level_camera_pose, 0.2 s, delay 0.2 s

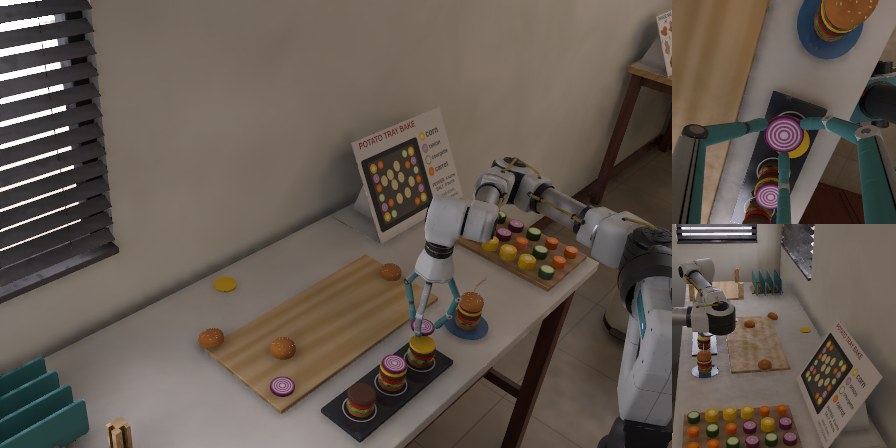R 289 1015 1185, 0 100 0, 60 0 -80, 49, tips 0 -31 199, 27 15 199, -27 15 199. Base. Camera 1113, 5 54 84, 100 -9 0
R572754546500600500560500420049t500500500i500500500m500500500 B500500500

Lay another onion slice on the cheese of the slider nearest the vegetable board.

R573759540500600500560500420051t500499500i501501500m499501500
